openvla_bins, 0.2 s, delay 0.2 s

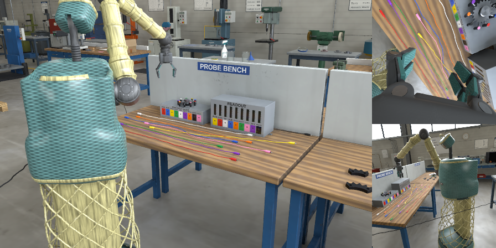R -127 -314 2218, 2 95 32, 99 -7 15, 89. Base. Camera 774, -2 -95 -32

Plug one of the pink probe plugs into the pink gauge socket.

114 156 149 130 103 122 125 128 128 128
